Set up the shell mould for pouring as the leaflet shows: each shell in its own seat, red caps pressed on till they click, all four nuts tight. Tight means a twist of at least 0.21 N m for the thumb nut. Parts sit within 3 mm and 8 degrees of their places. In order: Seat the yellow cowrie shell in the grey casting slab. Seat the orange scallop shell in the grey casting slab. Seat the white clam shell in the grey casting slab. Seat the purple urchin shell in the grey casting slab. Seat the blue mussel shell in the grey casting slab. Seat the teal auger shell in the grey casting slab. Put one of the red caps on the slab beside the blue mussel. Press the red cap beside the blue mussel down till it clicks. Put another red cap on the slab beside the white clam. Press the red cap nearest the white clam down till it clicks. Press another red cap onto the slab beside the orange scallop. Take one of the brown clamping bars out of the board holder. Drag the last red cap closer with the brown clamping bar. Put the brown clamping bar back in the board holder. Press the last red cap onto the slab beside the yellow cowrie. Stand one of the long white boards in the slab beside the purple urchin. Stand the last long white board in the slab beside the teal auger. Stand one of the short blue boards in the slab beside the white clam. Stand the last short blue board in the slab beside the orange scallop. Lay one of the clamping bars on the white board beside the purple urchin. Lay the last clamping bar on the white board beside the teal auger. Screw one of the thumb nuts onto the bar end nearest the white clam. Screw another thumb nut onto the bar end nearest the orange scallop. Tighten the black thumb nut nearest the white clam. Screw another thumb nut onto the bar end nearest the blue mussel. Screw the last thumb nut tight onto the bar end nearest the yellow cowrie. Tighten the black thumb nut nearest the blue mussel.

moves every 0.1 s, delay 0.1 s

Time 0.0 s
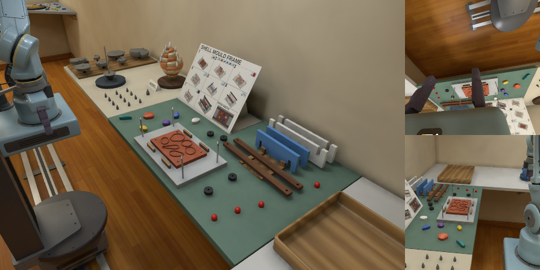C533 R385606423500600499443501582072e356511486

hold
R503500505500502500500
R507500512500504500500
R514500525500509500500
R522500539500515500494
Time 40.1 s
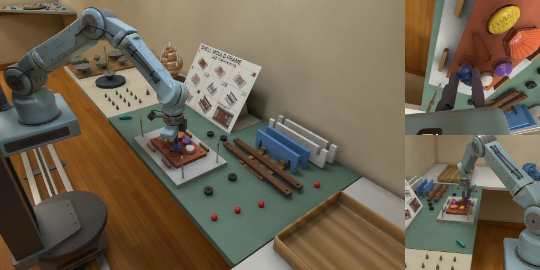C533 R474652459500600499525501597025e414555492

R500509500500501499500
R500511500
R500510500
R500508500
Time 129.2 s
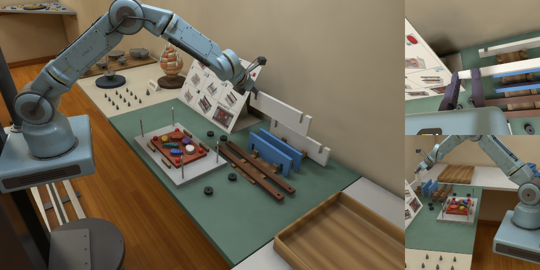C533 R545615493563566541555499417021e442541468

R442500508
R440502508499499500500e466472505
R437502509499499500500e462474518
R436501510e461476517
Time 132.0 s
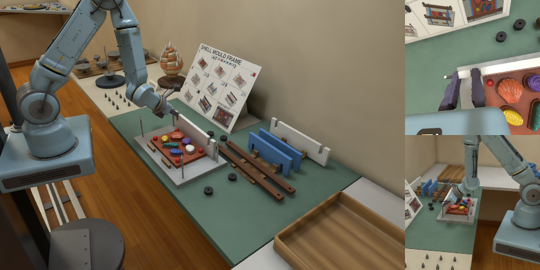C533 R474645502561567542557500418021e424531489

R499502499
R499504499
R500506499
R500506500
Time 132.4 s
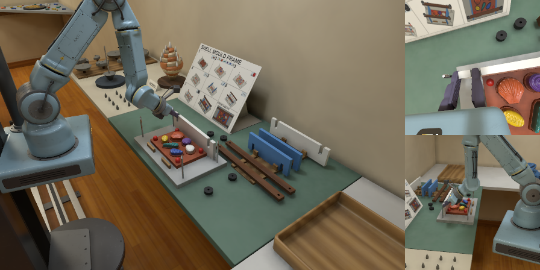C533 R473646502561567543557500418021e426533490

R500504500
hold
R500501500
hold
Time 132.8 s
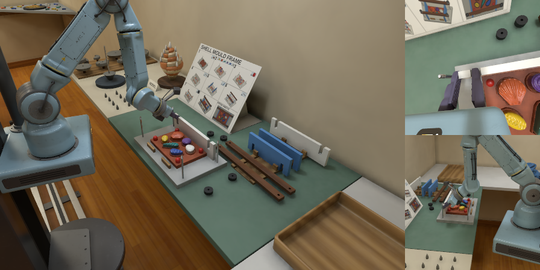C533 R474648502561567542557499418021e427534491

hold
R500500500501500501510
R500500500501500501503
R500499500
R497495500
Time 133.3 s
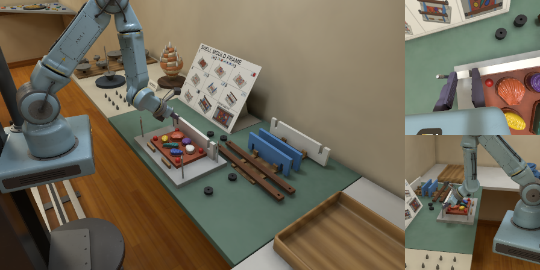C533 R474648502561567542557500418025e427534491

R496489497
R497483496
R502481497
R516488498
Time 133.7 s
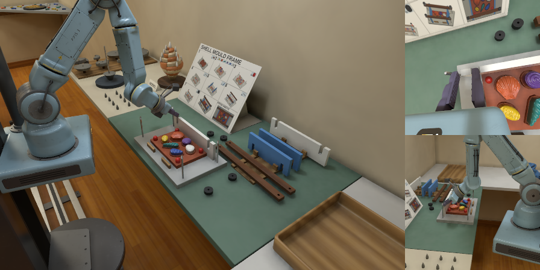C533 R473643501561567542557500418024e423530488

R533496498
R550500498
R560500496
R563500495500501500500e526516484
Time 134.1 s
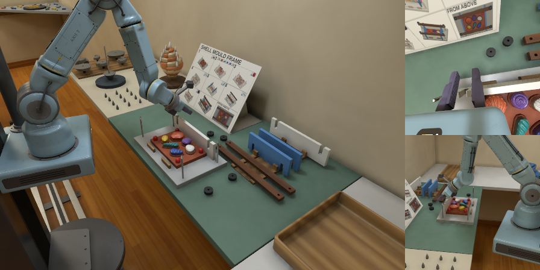C533 R489641500560567542557500418024e426530484

R565500496e527519481
R564500496
R564500496
R563499496
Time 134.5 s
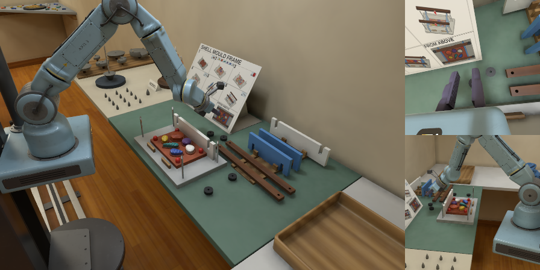C533 R517641498561568542557500418024e437538477

R561499496501501500503
R559499495e526532487
R556500495e523535506
R551501497e520538516
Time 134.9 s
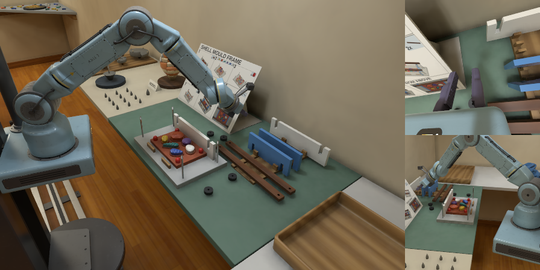C533 R544641496561567541556501417027e449551469

R547501499500501500500
R544501497
R536501497
R526502499
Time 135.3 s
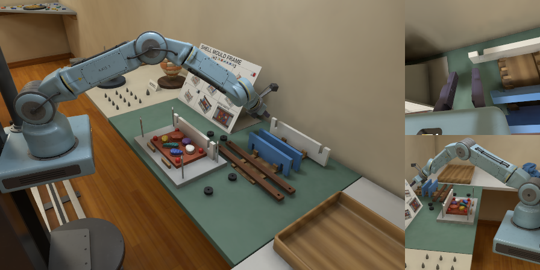C533 R564641495562567541555500417027e458568474

R514500500
R505500501
hold
hold
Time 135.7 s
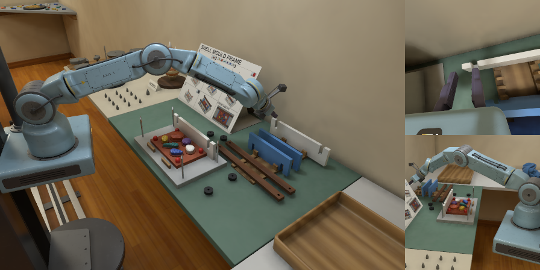C533 R569641495561567541555500417027e461578474

hold
R501509502
R503518503
R506520505
R508515505
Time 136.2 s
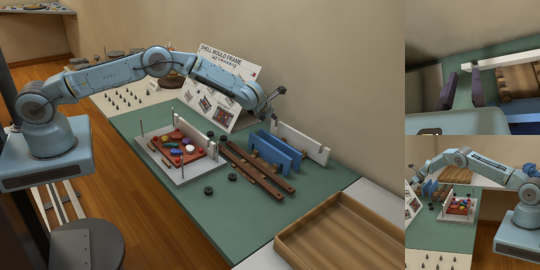C533 R570645496561567541555500417027e462581474

R509511505499500499500
R507508504
R504504502500500500500
hold
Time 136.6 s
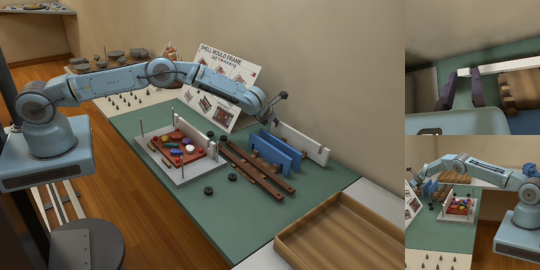C533 R573650498562567541555499417027e464589475

hold
R500500500500500500473
hold
hold
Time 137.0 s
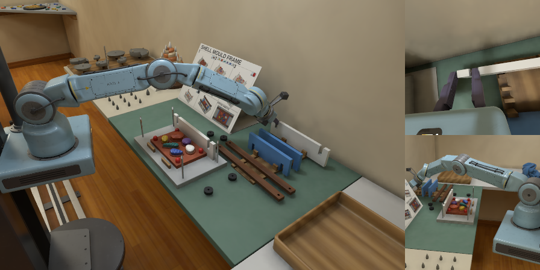C533 R573650498562567541556500417025e464590475

hold
hold
hold
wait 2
R500493500
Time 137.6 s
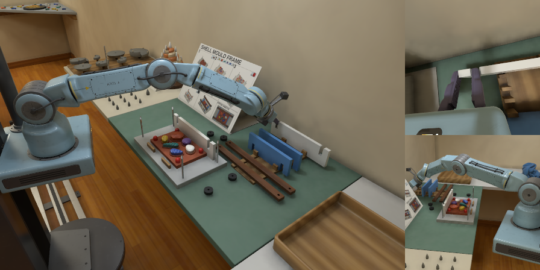C533 R573650498562567541556500417021e464590475

R500486500
R500479500
R497476498
R488471492
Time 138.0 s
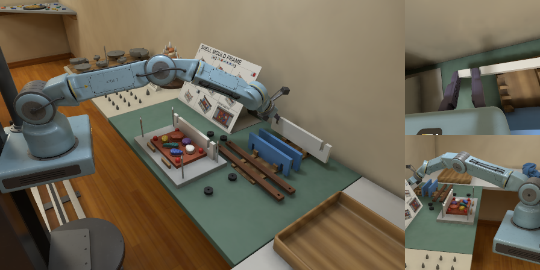C533 R573644498561567541556500417021e463587475

R477468486
R467469481500499499500
R461472477
R458479476499494500500
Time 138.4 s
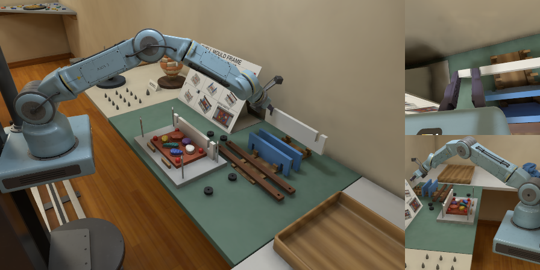C533 R562631491562566542556500417021e457566473

R456489476499485500500
R457496477500474500500
R461498480500465500500
R463500482500459500500
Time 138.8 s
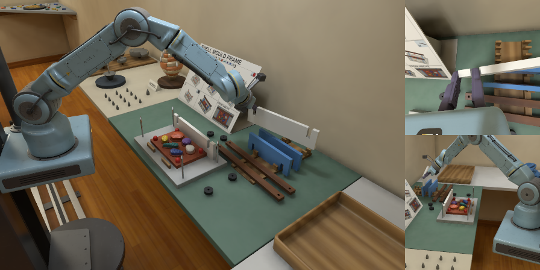C533 R544626481548567557576499436021e449550460

R463500481500457500500
R463500479499457500500
R463500478499457500500
R463500478500458500500
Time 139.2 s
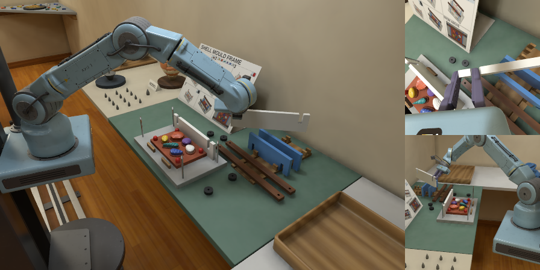C533 R527626473504568574600499495021e452554445

R465500478500460500500
R467500478500461500500
R468501478500462500500
R469501478500463500500
